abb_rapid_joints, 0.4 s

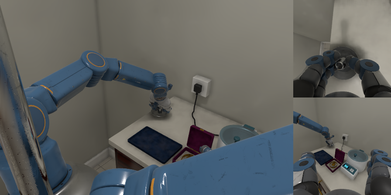R joints 54 29 10 141 93 67 -96, 396 -209 263, 75 66 -7, 66 -75 1, 115, tips 0 -72 116, 15 70 117, -15 70 117. L joints 24 79 37 58 79 -49 -40, 704 260 42, 44 25 -86, 13 -97 -21, 11, tips 0 18 115, 15 -13 114, -16 -19 118. Torso joints 292. Camera -118 -349 716, 65 56 -52, 65 -76 1
T_ROB_R: MoveAbsJ [53.5,29.0,10.2,140.9,92.7,67.2,-95.5], vmax, fine, tool0;
T_ROB_R: g_MoveTo 114.6;
T_ROB_R: Set_thumb [0.0,-71.6,115.8];
T_ROB_R: Set_index [15.3,70.4,117.4];
T_ROB_R: Set_middle [-15.3,70.4,117.4];
T_ROB_L: MoveAbsJ [24.2,78.7,37.2,58.5,79.0,-49.2,-40.3], vmax, fine, tool0;
T_ROB_L: g_MoveTo 10.9;
T_ROB_L: Set_thumb [0.0,17.5,114.7];
T_ROB_L: Set_index [15.0,-12.9,114.4];
T_ROB_L: Set_middle [-16.0,-19.0,118.0];
Set_torso [291.9];

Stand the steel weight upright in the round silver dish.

T_ROB_L: MoveAbsJ [24.2,79.8,36.7,57.6,78.5,-48.5,-40.1], vmax, fine, tool0;
T_ROB_L: g_MoveTo 0.0;
T_ROB_L: Set_thumb [-1.0,12.5,112.7];
T_ROB_L: Set_index [15.0,-12.7,114.4];
T_ROB_L: Set_middle [-10.0,-7.0,112.0];
